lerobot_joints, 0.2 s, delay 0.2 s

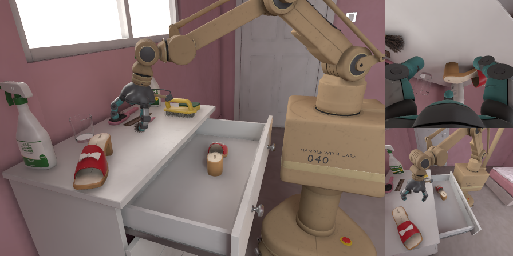R joints 56 53 113 -6 72 -56, 440 -648 264, 9 -30 -95, 100 3 9, 96, tips 0 -59 119, 50 29 120, -51 29 119. Torso joints 43. Camera 1072 -171 534, -85 -36 -38, -37 93 -5
{"j1.pos": 56.2, "j2.pos": 53.2, "j3.pos": 113.4, "j4.pos": -5.5, "j5.pos": 72.3, "j6.pos": -56.5, "grip.pos": 73, "thumb_x.pos": 0.0, "thumb_y.pos": -58.5, "thumb_z.pos": 119.4, "index_x.pos": 50.5, "index_y.pos": 29.1, "index_z.pos": 119.5, "middle_x.pos": -51.1, "middle_y.pos": 29.5, "middle_z.pos": 119.4, "t1.pos": 43.4}

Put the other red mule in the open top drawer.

{"j1.pos": 56.5, "j2.pos": 66.5, "j3.pos": 101.5, "j4.pos": -3.9, "j5.pos": 67.2, "j6.pos": -67.6, "grip.pos": 73, "thumb_x.pos": 0.0, "thumb_y.pos": -58.6, "thumb_z.pos": 119.5, "index_x.pos": 51.4, "index_y.pos": 29.8, "index_z.pos": 119.5, "middle_x.pos": -51.3, "middle_y.pos": 29.3, "middle_z.pos": 119.1, "t1.pos": 43.4}
